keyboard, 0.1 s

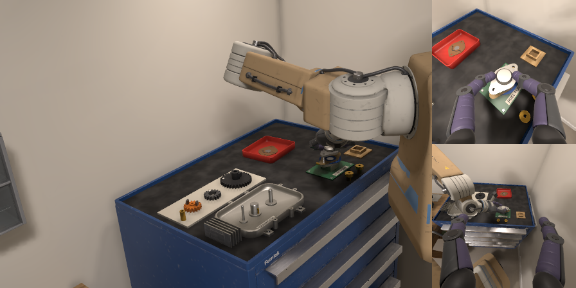R 437 310 1078, -64 50 59, 68 0 74, 126, tips 0 -74 146, 0 74 147. L 249 564 1244, 4 61 79, 100 0 -6, 29, tips 0 23 146, 0 -23 147. Base. Camera 634, -4 39 92, 100 10 0

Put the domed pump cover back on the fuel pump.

L> f1 x15
